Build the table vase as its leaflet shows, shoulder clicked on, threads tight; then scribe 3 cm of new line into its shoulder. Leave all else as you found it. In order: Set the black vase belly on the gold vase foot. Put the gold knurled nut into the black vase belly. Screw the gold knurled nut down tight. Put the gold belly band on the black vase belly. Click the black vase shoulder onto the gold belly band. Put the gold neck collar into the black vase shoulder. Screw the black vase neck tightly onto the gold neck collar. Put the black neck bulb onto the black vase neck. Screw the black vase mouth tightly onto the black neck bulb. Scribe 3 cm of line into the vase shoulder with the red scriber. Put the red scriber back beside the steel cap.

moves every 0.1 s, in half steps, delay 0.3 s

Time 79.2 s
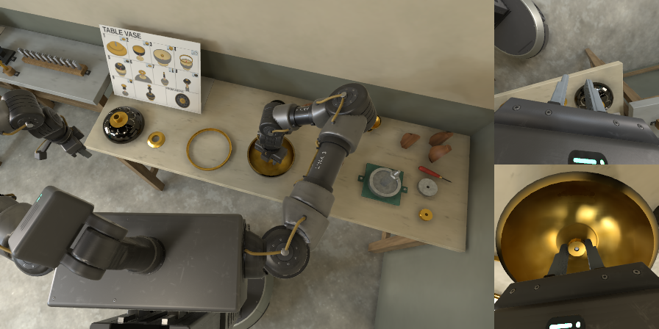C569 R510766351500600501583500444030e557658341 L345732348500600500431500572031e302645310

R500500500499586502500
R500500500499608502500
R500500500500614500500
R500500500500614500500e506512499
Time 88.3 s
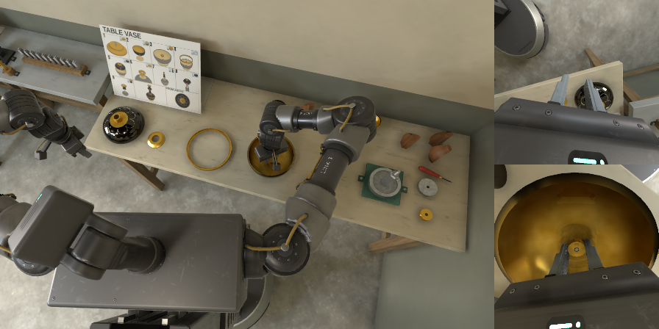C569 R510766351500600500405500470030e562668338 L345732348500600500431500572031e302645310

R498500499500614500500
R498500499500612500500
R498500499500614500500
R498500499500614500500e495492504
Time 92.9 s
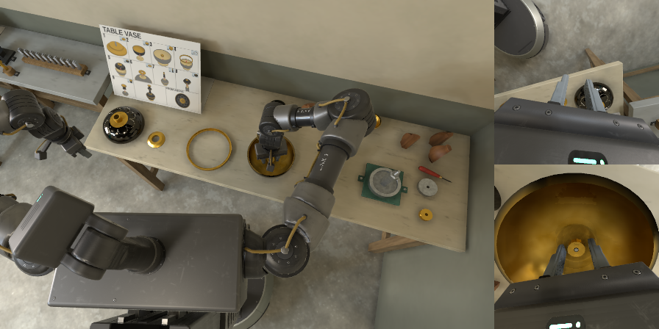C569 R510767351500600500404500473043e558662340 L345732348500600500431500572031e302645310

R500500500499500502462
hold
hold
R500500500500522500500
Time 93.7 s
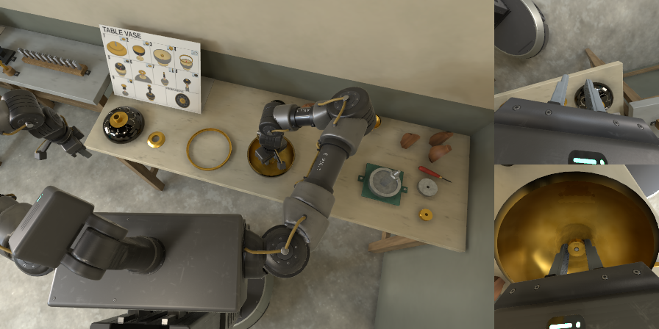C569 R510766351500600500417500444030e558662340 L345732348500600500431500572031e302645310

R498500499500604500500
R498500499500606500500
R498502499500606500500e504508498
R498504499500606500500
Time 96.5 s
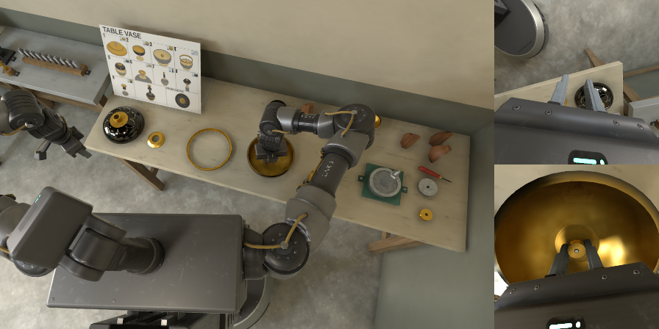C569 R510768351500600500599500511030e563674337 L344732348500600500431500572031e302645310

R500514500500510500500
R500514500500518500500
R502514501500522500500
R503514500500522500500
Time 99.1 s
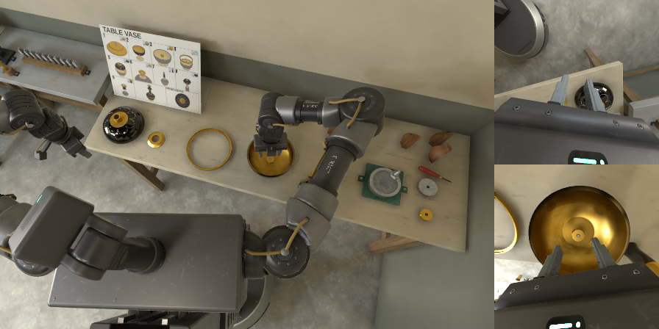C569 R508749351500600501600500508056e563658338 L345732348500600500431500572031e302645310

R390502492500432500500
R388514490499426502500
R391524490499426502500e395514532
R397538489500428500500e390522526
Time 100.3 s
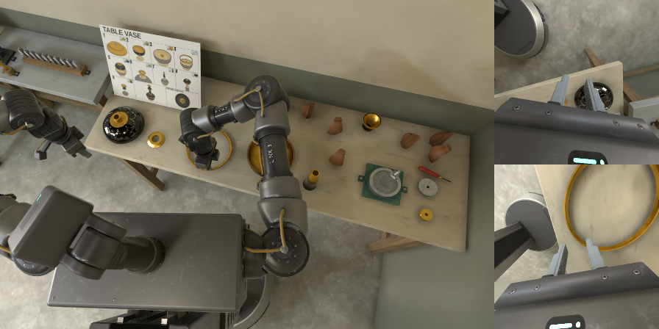C569 R451761346500600500517500598036e505663353 L344732348500600500431500572031e302645310

hold
hold
hold
R500504500
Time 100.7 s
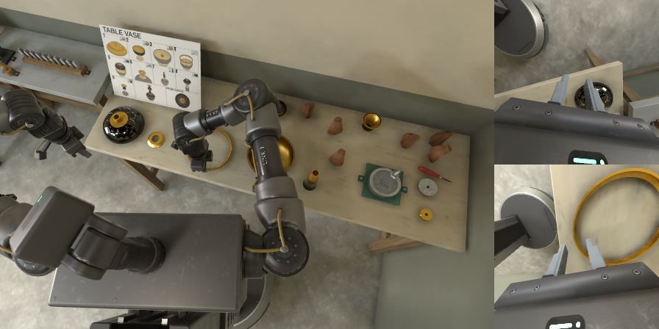C569 R446764345500600500507500600036e499665352 L345732348500600500431500572031e302645310

R500512500
R501528498
R500540497500498500500
R500542497
R500536500
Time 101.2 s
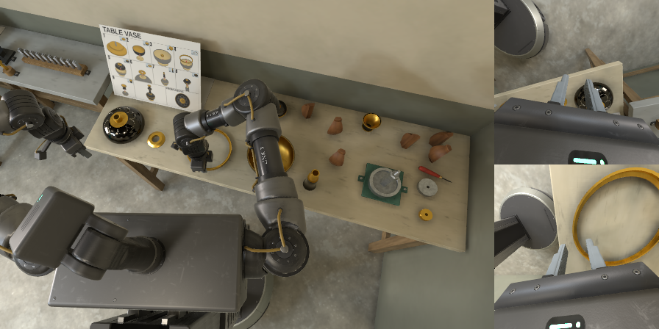C569 R446765346500600500507500600036e499666352 L345732348500600500431500572031e302645310

R500522500
R500512500
hold
hold
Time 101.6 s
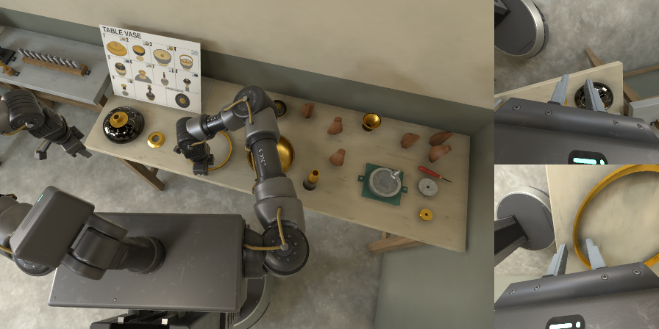C569 R446773345500600500506500600036e498672351 L345732348500600500431500572031e302645310

R500502500500500500464
hold
hold
hold
hold
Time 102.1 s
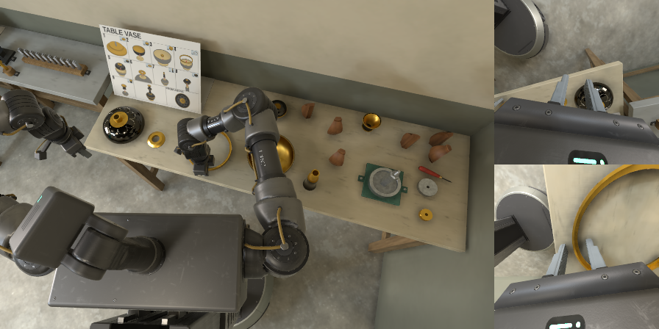C569 R446774345500600500506500600036e497673351 L345732348500600500431500572031e302645310

hold
hold
hold
hold
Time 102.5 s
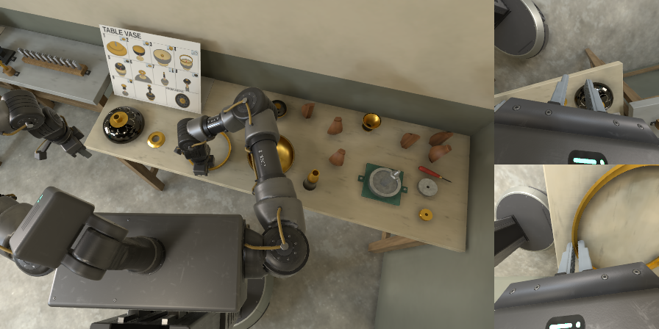C569 R446774345500600500506500600008e497673351 L345732348500600500431500572031e302645310

hold
R500498500
R500490500
R503472500500502500500
R508452499500506500500
R520430497500510500500e525444506
R530412497500516500500
R541406495500522500500
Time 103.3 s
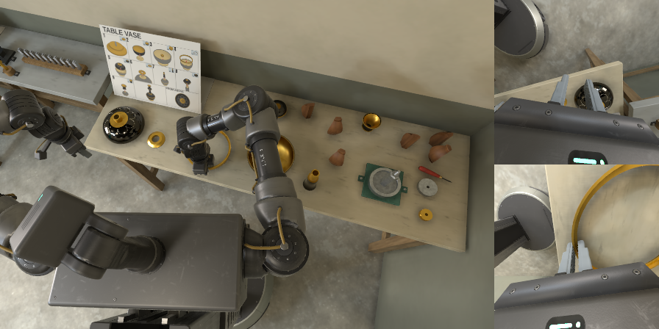C569 R446771345500600500507500600008e498671351 L345732348500600500431500572031e302645310

R552412493500528500500
R566426491500536500500
R580444489497546500500e585458492
R595468485497554500500e597474489
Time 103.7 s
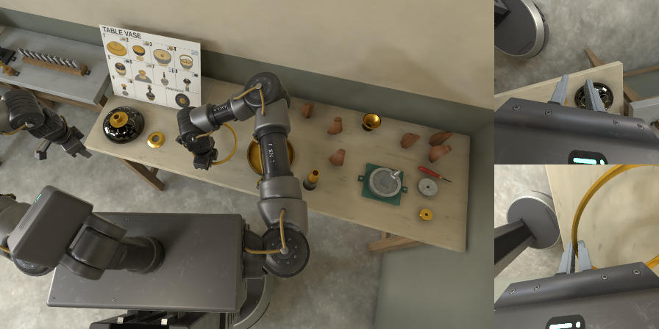C569 R453754344500600499520501598008e506659353 L345732348500600500431500572031e302645310

R603486484497558500500
R606496483500560500500
R602500485500558500500
R583502488498546499500
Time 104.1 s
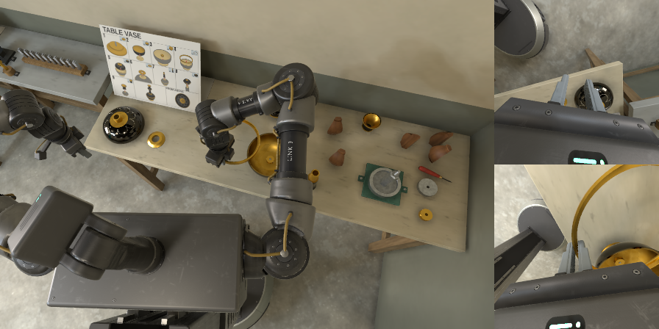C569 R472744341498600498556502583008e529651350 L345732348500600500431500572031e302644310

R559506491498534499500
R534506495500520500500
R516504499
R504502501501502498500
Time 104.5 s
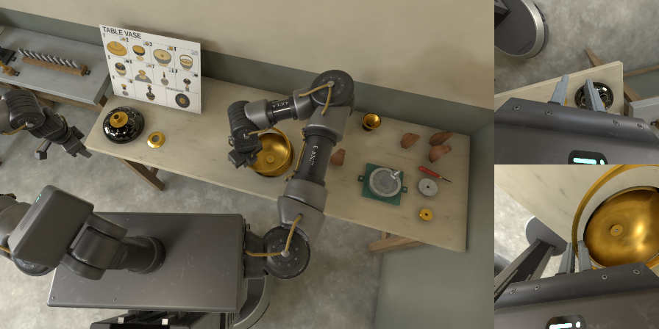C569 R489744339497600498579503561008e545652346 L345732348500600500431500572031e302644310

hold
hold
hold
R501500498501500498500
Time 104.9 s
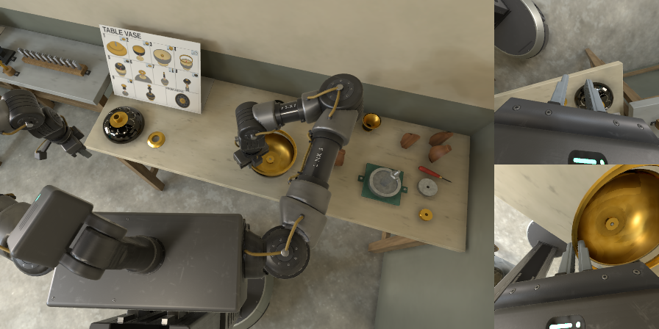C569 R492745339497600498583504555008e550653344 L345732348500600500431500572031e302644310

R501504498502500497500
R501510498
R500516497502500494500
R501518498
R501516498
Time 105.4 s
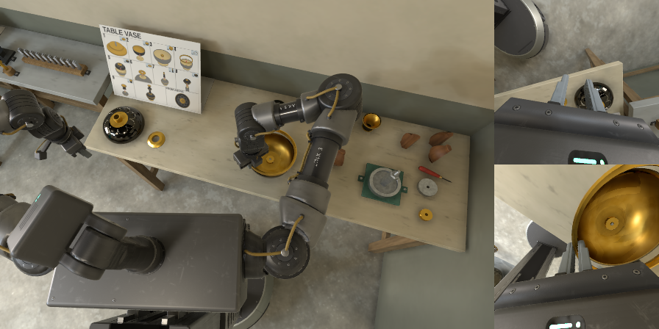C569 R492746338498600499583503555008e549653345 L345732348500600500431500572031e302644310

R500512500e500504503
R500510500e496504502
R500508500e500502503
Re499504502
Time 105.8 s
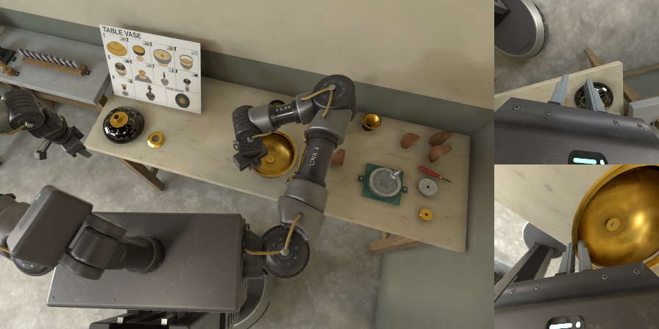C569 R492749338500600499583500555008e547656346 L345732348500600500431500572031e302644310

R500502500
hold
hold
hold
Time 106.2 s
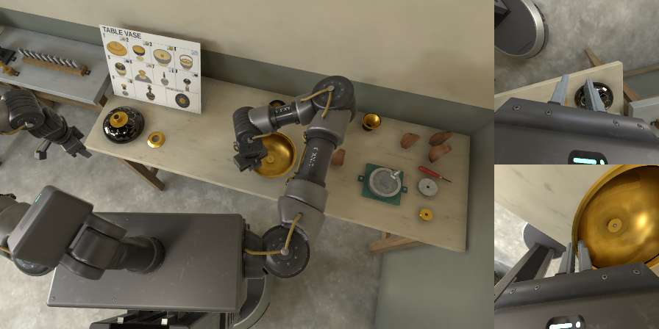C569 R492751338500600499583501555008e547657346 L345732348500600500431500572031e302644310

R500502500500500500526
hold
hold
hold
hold
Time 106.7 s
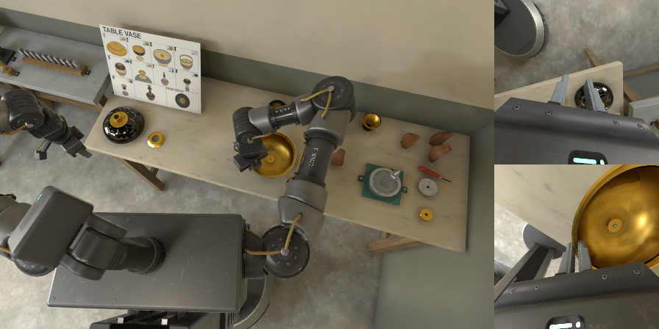C569 R492751338500600499583501555008e547657346 L345732348500600500431500572031e302645310

hold
hold
hold
R501496498 L501502506
R501490498500498500500 L502504514500500500535
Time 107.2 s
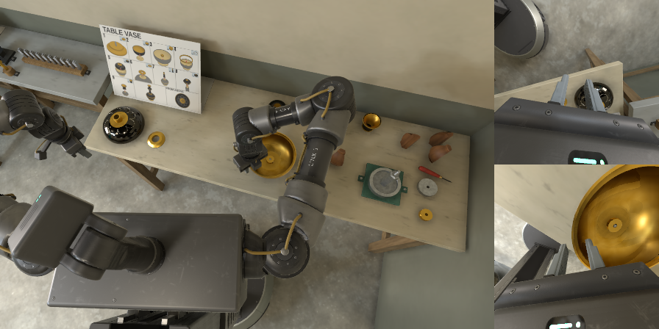C569 R492751338500600499583500555034e547657346 L345732348500600500431500572031e302645310

R504476501 L507510535
R512464501 L512516558
R530456502500504500500e529450481 L516524583
R552458506500512500500e550436469 L518528597
R577466509500522500500e576448454 L519530606
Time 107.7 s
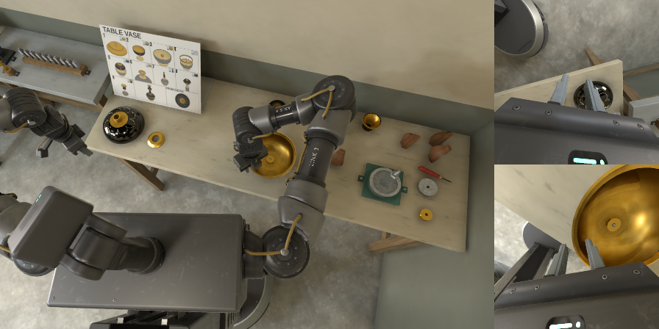C569 R492749338500600500583500556034e547656345 L345733352500600500431500572031e304645312

R596474508500528500500e594472440 L520532609
R606480508500530500500e601490430 L521532607
R610482508500530500500e597492422 L519528603
R611480511500530500500 L514526592
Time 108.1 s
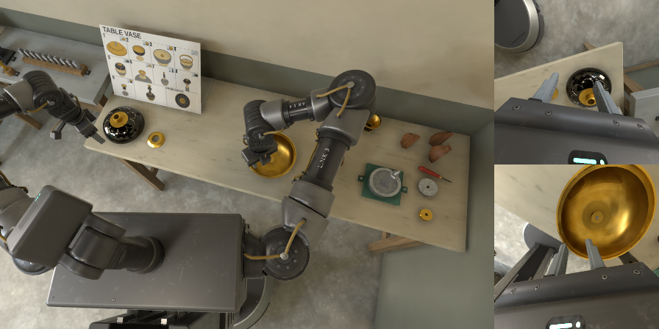C569 R502740339500600500587500549034e557645339 L348739371500600499431501572066e314646326

R607482509498528499500 L513522574
R606482508500528497500 L507514548
R603482508501526498500 L504506525
R590484506501524498500 L500502510
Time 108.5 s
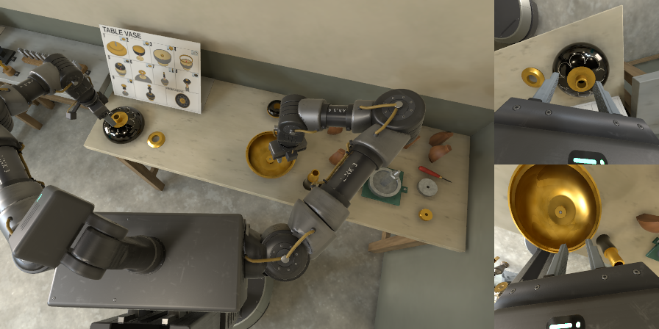C569 R525737341499600500596501529034e577643323 L352745391500600499431501572066e330651340

R574488504500520500500
R546492504500512497500e517500473
R525496503500506497500e505494489
hold
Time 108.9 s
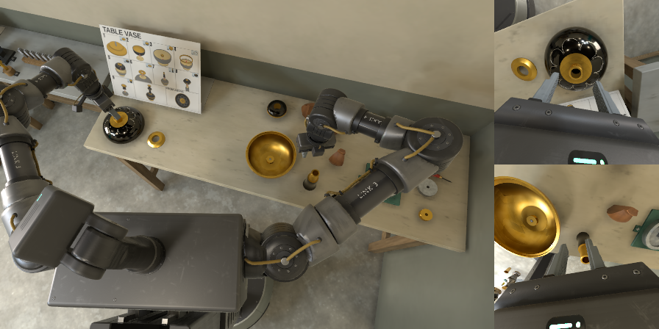C569 R545733343500600500599500511034e590645307 L353747398500600500431500572066e337654344

hold
hold
hold
L500504497
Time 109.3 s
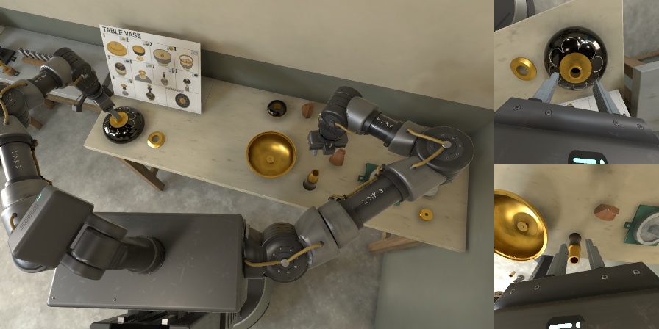C569 R552732343500600500600500505034e593645303 L353747398500600500431500572066e337653344

L501514496500498500500
L500532493
L500548493
L499552494
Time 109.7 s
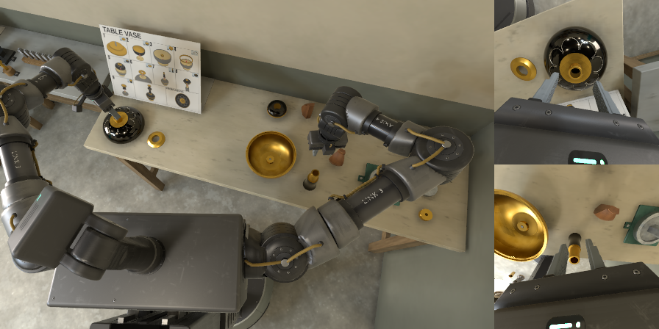C569 R552732343501600500600499505034e593645304 L353748398500600500431500572066e336654344

L500544500
L502528501
L501514498
L500504500
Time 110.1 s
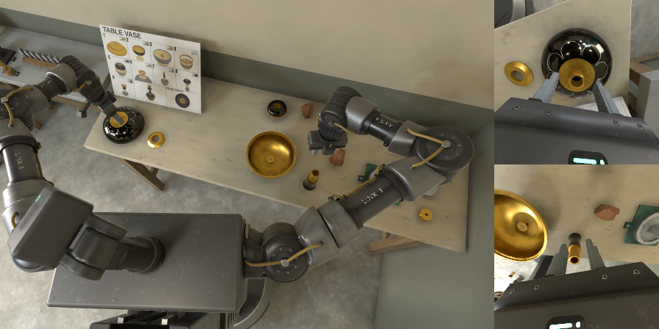C569 R552732343501600500600499505034e593645304 L353756397500600500430500572066e337659344

hold
L500500500
L500500500500500500460
L500498500500500500460
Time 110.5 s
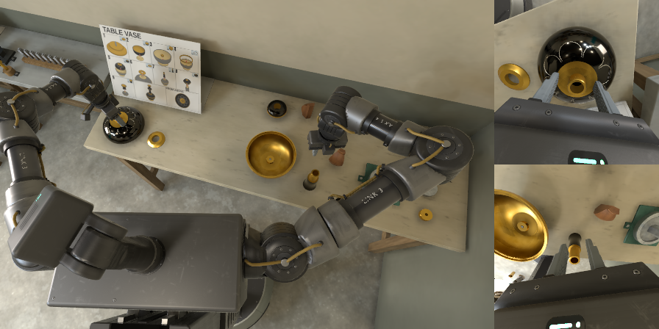C569 R552732343501600500600499505034e593645304 L353760397500600500430500572066e337662345

L500498500500500500460
hold
L500500500500500500460
L500500500500500500464
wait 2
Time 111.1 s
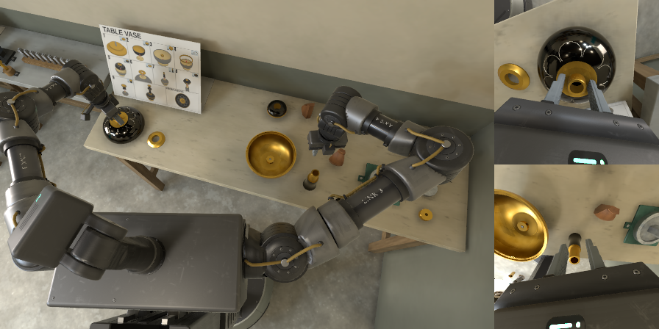C569 R552732343501600500600499505034e593645304 L353760397500600500430500572031e337662345

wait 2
L500496500
L500488500
L500468500e494472498
L501446498e494456495
R501498498 L501418498
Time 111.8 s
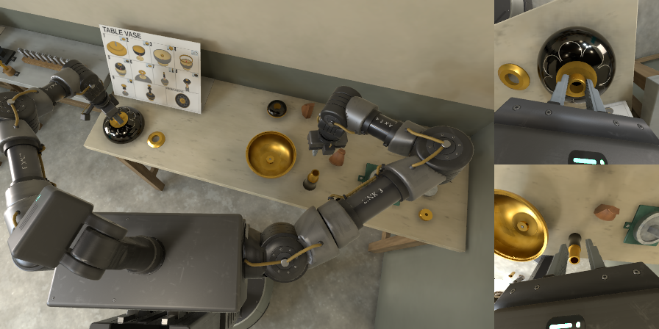C569 R552732344501600500600499505034e593645304 L353759397500600500430500572031e337662345

L501400498
L500390500
L500388500
L500386500
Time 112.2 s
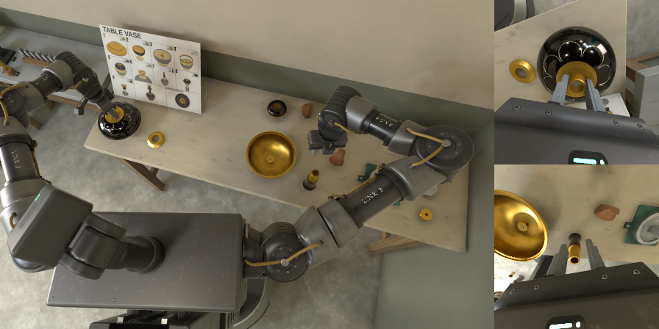C569 R552732344501600500600499505034e593644304 L353744397500600500430500572031e335651343

L501388498e508432486
L501402498e515430486
L501420498e517440487
L500446500e513462492
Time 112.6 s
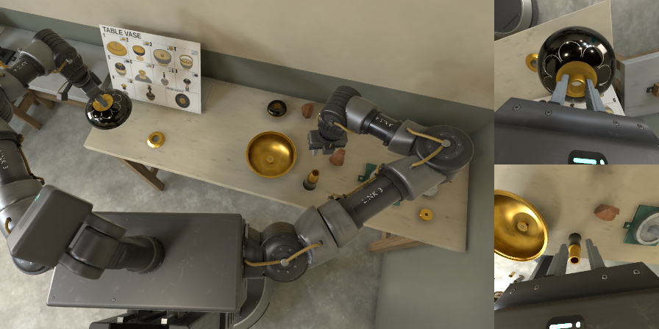C569 R552732344501600500600499505034e593644304 L353724397500600500430500572031e335641341

L500472500e508482496
L500490500
R500500500
hold
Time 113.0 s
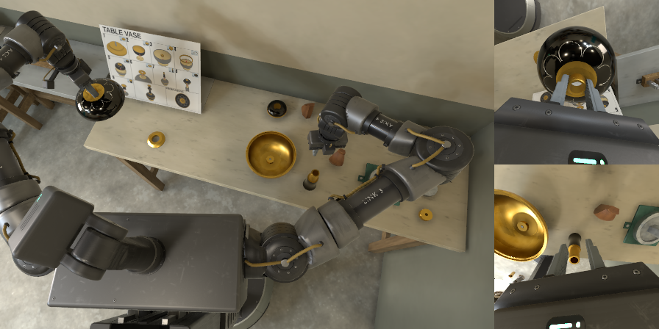C569 R552732343501600500600499505034e593645304 L353710397500600500430500572031e337630338

hold
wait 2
B499500497
B497500487
B494500473
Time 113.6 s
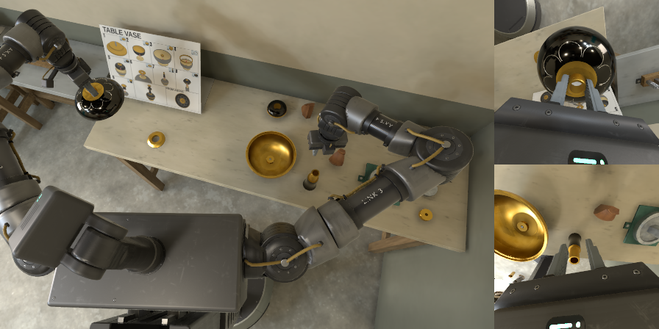C569 R552732344501600500600499505034e593645304 L353710397500600500430500572031e338629338

L504494498 B491500457
R506500495 L507494498 B488501444
L507494500 B485501433
B483501425
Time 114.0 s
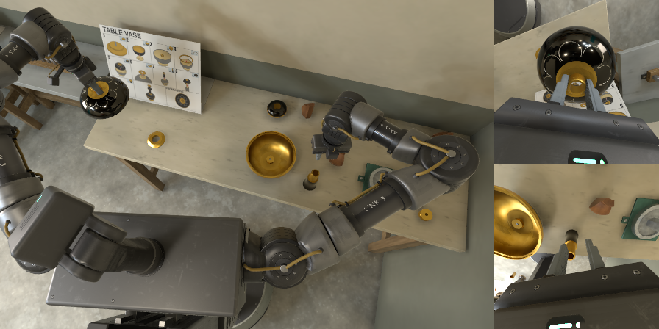C569 R556732338501600500600499501034e594645298 L360710400500600500433500575031e341629340

L501496498 B482501419
R498498496 B481502415
R500500497500502500500 B481502415
B482502419
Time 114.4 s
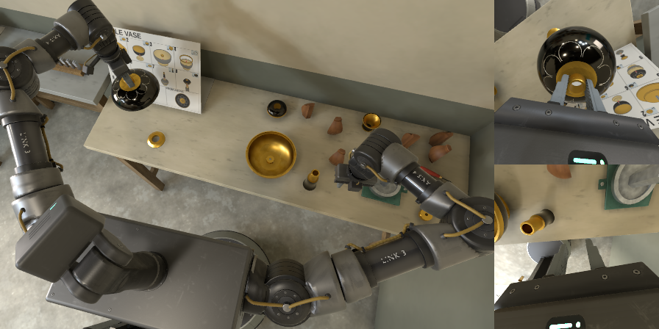C569 R571732310501600500598499483034e601645267 L390710407500600500448500585031e359629351

B484502427
B486501436
R496498502 B488501448
L494498501 B491501461
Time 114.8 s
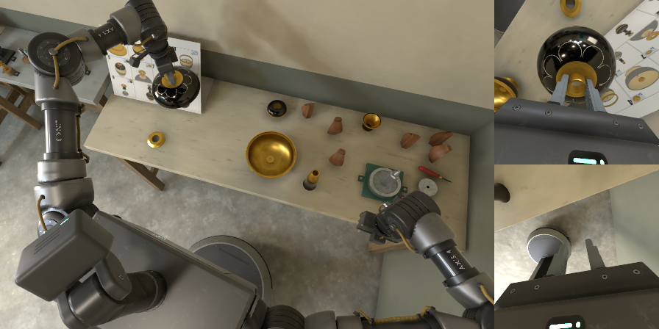C569 R583732268500600500591500458034e601645214 L432710407500600500471500596031e391629362

R498498503500498500500 B494501476
L497498500
R499500504 L496500502
hold
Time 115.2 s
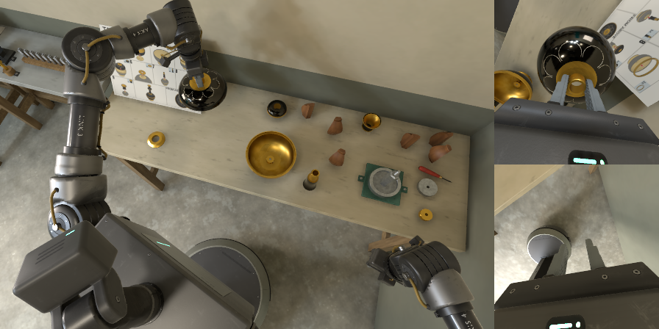C569 R585732249500600500585500448034e597645195 L450710404500600500482500598031e404629364

hold
hold
hold
hold
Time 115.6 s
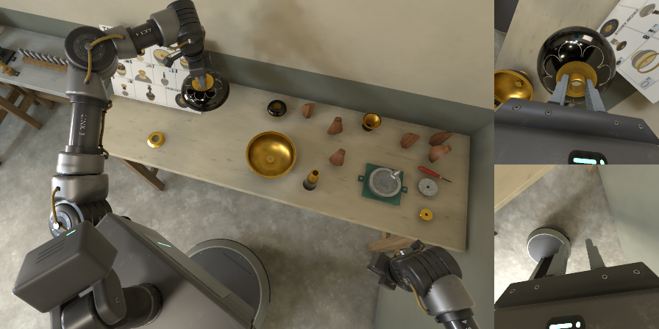C569 R585732248500600499585500448034e596645192 L451710404500600500483500598031e405629364

hold
L504500498 B500500500
L509502494
L526506484
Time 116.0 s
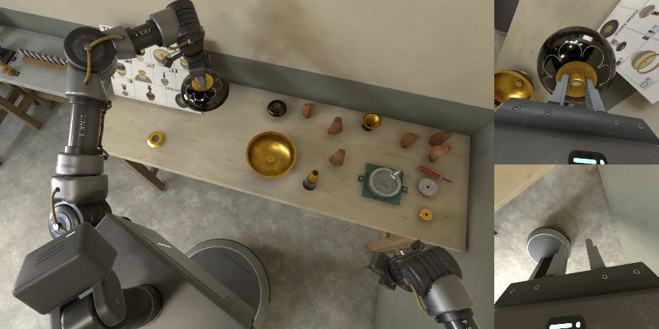C569 R585732248500600500585500448034e596645192 L450710404500600500482500598031e405629364

L544512477
L565518468500502500500
L580524462
L587526459500502500500
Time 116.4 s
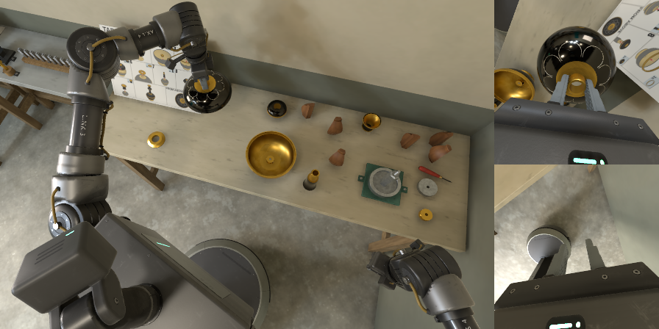C569 R585732248500600499585499448034e596645192 L455712401500600500482500598031e408630364

L588528458
L589528456500502500500
L589528456e574518480
L586528456501502498500e574516477
